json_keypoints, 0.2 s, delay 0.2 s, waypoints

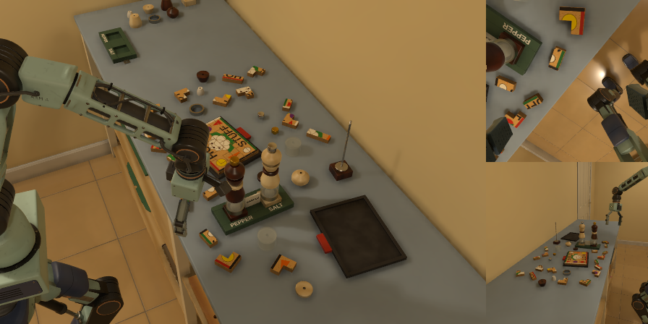R 462 -51 200, -1 24 -97, -52 -83 -19, 138. Base. Camera 346 -816 1135, 21 66 -72, 95 -31 0
{"arm": {"points": [463.6, -79.1, 316.6, 502.7, 15.1, 215.4, 421.0, -116.6, 184.7]}, "base": [0.0, 0.0, 0.000]}

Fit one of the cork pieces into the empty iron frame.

{"arm": {"points": [464.1, -78.2, 316.9, 502.5, 15.9, 215.4, 420.8, -115.9, 185.2]}, "base": [48.5, 65.6, 0.060]}
